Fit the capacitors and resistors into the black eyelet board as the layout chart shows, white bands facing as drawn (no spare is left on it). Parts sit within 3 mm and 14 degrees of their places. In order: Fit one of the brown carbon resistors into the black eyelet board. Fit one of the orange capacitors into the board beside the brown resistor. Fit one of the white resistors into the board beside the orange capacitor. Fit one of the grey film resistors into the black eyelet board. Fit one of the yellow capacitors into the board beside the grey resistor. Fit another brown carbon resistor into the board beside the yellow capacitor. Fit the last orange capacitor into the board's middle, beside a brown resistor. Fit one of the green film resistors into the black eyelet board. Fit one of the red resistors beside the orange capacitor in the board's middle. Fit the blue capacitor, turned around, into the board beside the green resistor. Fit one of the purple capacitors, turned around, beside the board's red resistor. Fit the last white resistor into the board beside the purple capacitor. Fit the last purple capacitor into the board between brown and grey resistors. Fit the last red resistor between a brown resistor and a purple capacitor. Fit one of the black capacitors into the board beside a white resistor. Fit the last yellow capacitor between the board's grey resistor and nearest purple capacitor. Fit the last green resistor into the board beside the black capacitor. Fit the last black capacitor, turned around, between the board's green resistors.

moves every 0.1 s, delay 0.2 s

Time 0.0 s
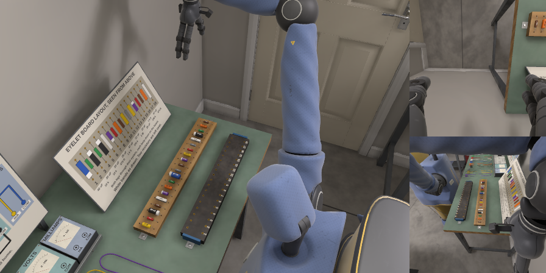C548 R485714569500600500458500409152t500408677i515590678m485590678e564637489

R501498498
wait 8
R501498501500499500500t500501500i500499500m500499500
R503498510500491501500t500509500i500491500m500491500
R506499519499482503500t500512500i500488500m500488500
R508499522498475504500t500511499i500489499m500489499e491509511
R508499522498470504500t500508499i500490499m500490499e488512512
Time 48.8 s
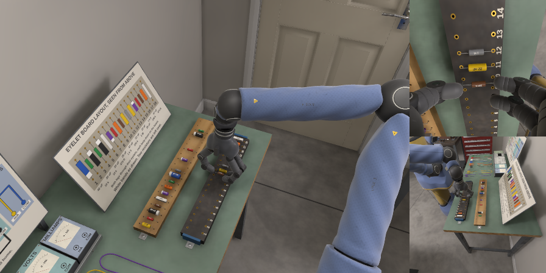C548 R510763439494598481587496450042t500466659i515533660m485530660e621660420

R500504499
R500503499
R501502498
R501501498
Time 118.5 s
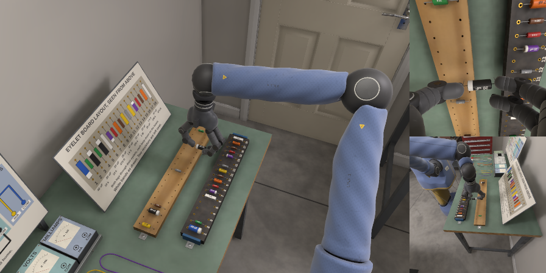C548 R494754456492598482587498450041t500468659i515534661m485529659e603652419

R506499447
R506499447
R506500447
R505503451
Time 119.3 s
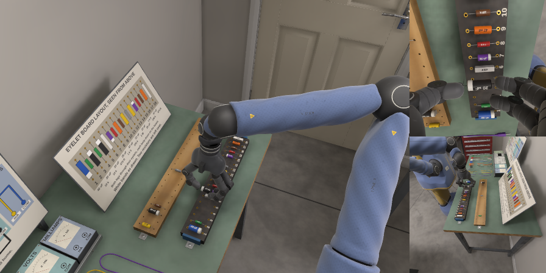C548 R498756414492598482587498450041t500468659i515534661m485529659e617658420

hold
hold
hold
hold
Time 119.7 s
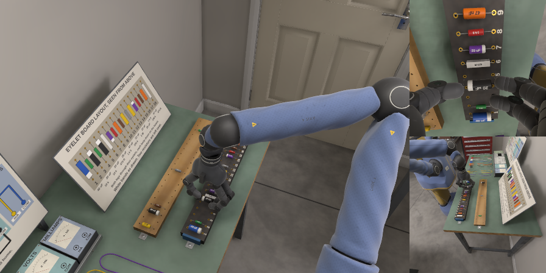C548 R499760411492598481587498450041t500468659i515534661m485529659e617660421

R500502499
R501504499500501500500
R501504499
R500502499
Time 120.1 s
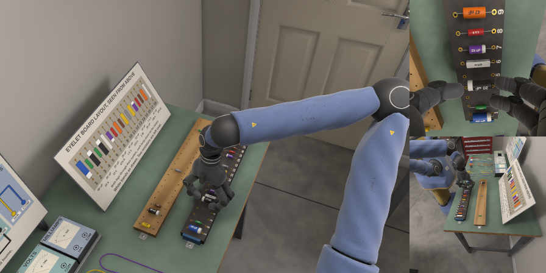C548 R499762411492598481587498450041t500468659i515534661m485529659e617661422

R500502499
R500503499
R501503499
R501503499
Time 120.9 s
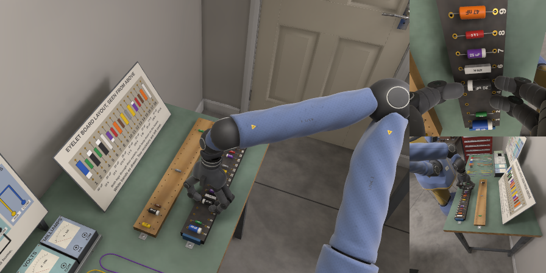C548 R499765412492598481586498450041t500468659i515534661m485529659e617662423

hold
Rt500501500i500497499
Rt500500499i500499500
Rt500498500i500502503m500502500
Rt500497500i500503505m500503500
Rt500496500i500502503m500504500
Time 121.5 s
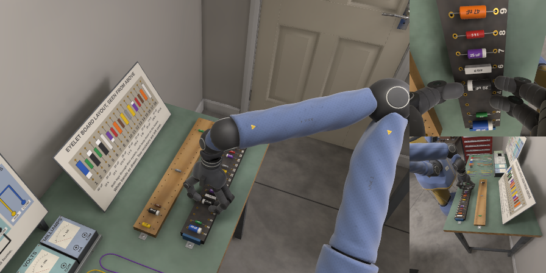C548 R499765412492598481586498450042t500467659i515534661m485529659e617662423

Rt500498500i500500499m500504500
Rt500499500
Rm500501500
Ri500499497
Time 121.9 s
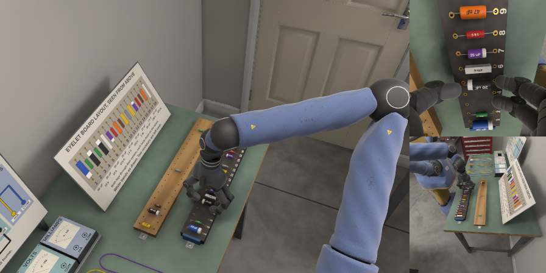C548 R499765412492598481586498450048t500464659i515535663m485534659e617662423

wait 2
R500493498m500500501
R498486498
R490481495
R480481491
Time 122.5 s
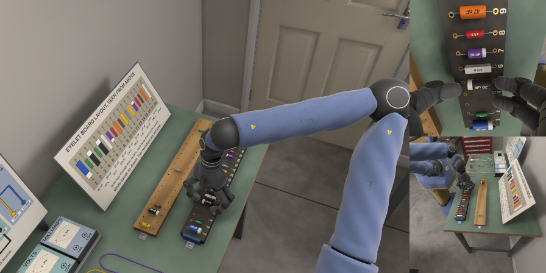C548 R499764412492598481586498450047t500464659i515534660m485534660e617662423

R468487485
R458493481
R453497479
R452498479
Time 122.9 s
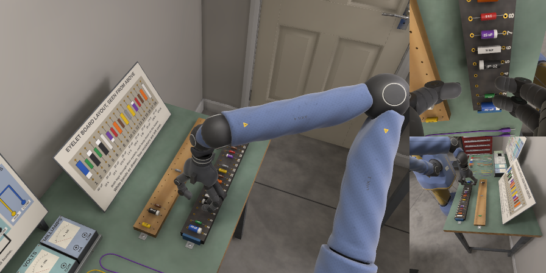C548 R487757407492598481586497450047t500464659i515534660m485534660e603653420

R453499479
R453500480
R455503481500499501500
R459507482e459503503
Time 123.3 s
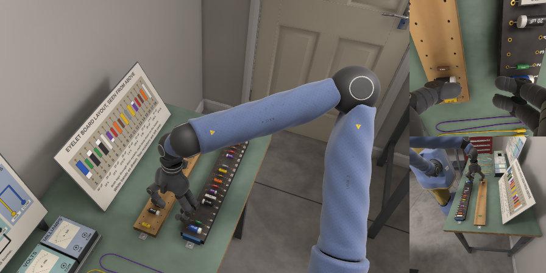C548 R466757398493598481586497450047t500464659i515534660m485534660e581647418

R471513487e472515514
R486518493e485523522
R496514497e495523522
R499508499e499518517
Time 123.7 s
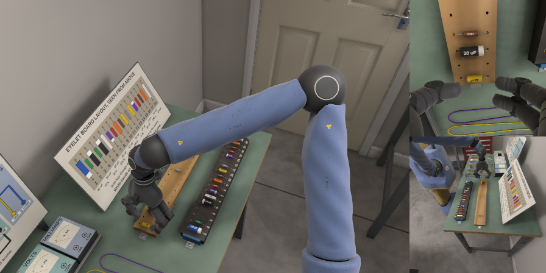C548 R451762392493598482587497451047t500464659i515534660m485534660e566650421

R500504498e500514513
R500503498e500512511
R501502499
hold
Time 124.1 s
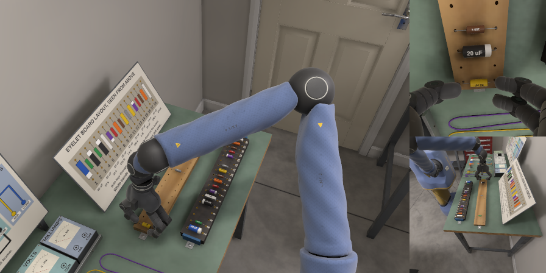C548 R450766391492598481587498451047t500464659i515534660m485534660e565656426

hold
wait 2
R500499499t500502500i500498500m500499500
Rt500503500i500497500m500497500
Rt500501500i500499500m500499500
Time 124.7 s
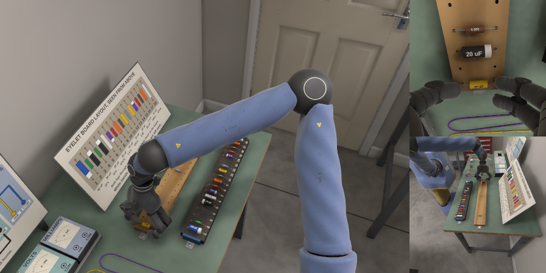C548 R450767392492598481587498451047t500464659i515534660m485534660e565656426

Rt500504499i500496500m500496499
Rt500502500i500499500m500499500
Rt500504499i500498499m500498499
Rt500504499i500497499
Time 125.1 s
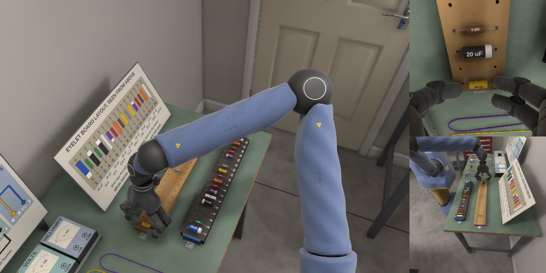C548 R450767392492598481587498451043t500467659i515533660m485531660e565656426

Ri500496499m500498500
Rm500499500
R500497499
R500495499
R501492499
R501489499
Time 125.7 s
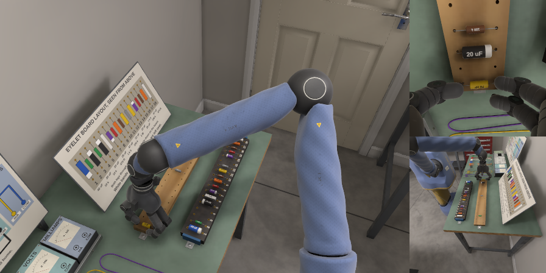C548 R450766392492598481587497451042t500467659i515534661m485530660e565656426

R502484500
R504480503
R513478511
R525480522
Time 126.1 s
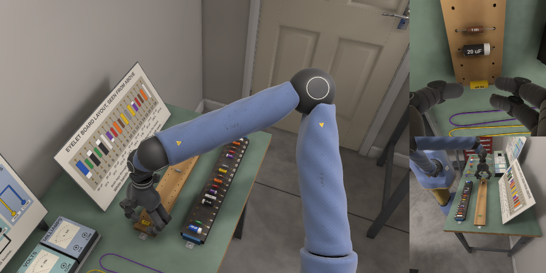C548 R450761392492598481587498451042t500467659i515534661m485530660e568654424

R533486530
R537493534500500500500e538512509
R539498535e537515510
R539499535
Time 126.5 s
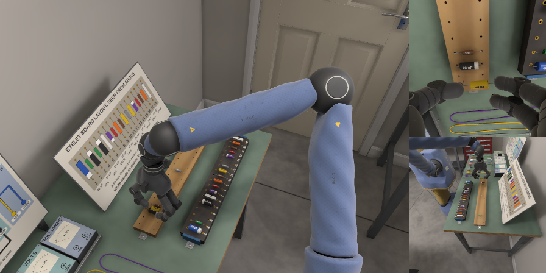C548 R462754403491598481587498451042t500467659i515534661m485530660e584656426

R539498535
R539499535
R539499536e529498491
R539499536e527491486
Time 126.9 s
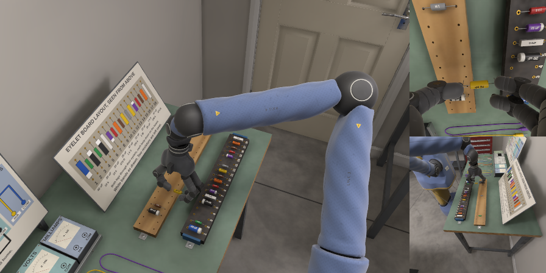C548 R479754419491598480587498451042t500467659i515534661m485530660e601662428

R539497535e524485481
R540498536e522488483
R540499536e520496489
R539500536e517498491
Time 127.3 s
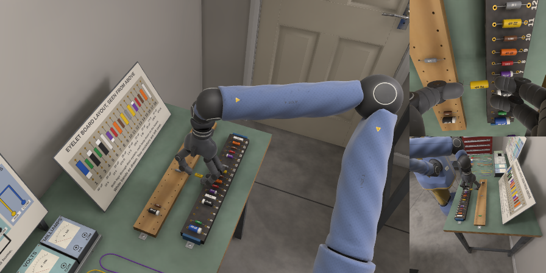C548 R496754435491598480587498451042t500467659i515534661m485530660e613658421

R536503533e511488485
R531507529e506488487
R523510520e504498496
R513514510e503506504
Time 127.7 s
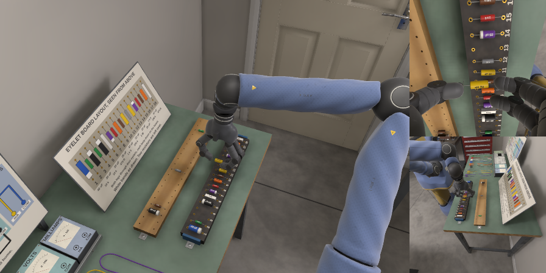C548 R512756451491598480587498451042t500467659i515534661m485530660e620655416

R505511504
hold
R500499498
hold
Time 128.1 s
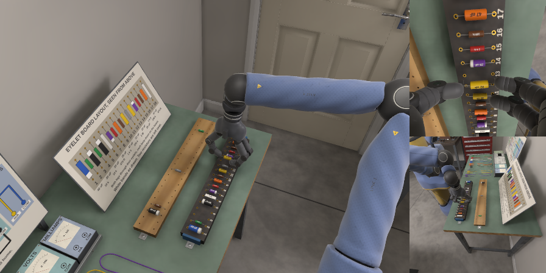C548 R517761456492598481587498451042t500467659i515534661m485530660e621657417

hold
R501501499500501499500
R501504500499502498500
R500504499
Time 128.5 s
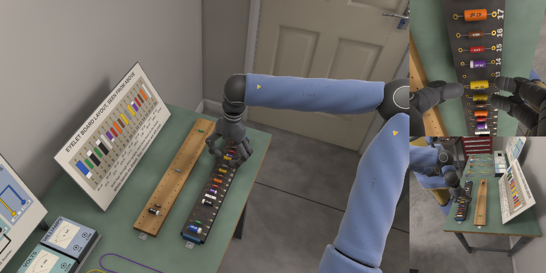C548 R517761455492598481587498451042t500467659i515534661m485530660e621657417

R500503499
R500502499
R501502499
R501503499
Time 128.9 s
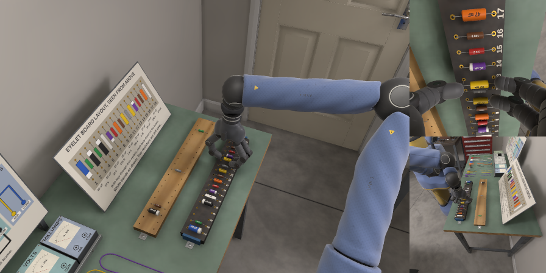C548 R517763456493598480586495449042t500467659i515534661m485530660e620657418

R501503499
R500502499
R500501498
hold
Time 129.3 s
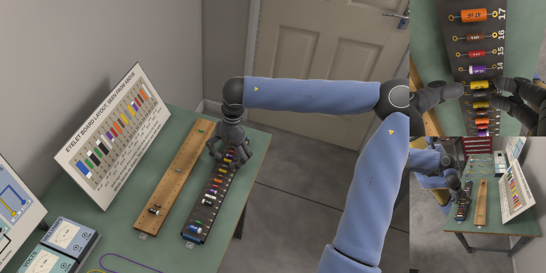C548 R517765456493598480586496449042t500467659i515534661m485530660e620659419

hold
Rt500502500i500497499
Rt500501500i500499500
Rt500499500i500501500m500501500
